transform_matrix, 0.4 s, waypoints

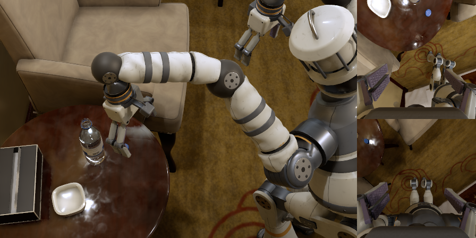R 339 57 953, 0 0 -100, 0 -100 0, 120. L 388 446 892, -26 -8 -96, 24 -97 2, 120. Camera -56 773 1831, 37 -39 -85, -70 -72 3
right matrix: 1.000 0.001 0.003 0.339 0.001 -1.000 0.002 0.057 0.003 -0.002 -1.000 0.953; gripper: 0.120
left matrix: 0.934 0.243 -0.261 0.388 0.229 -0.970 -0.081 0.446 -0.273 0.016 -0.962 0.892; gripper: 0.120

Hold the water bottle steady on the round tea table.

right matrix: 1.000 0.001 0.002 0.339 0.001 -1.000 0.001 0.057 0.002 -0.001 -1.000 0.952
left matrix: 0.857 0.441 -0.264 0.445 0.444 -0.894 -0.053 0.433 -0.260 -0.072 -0.963 0.872
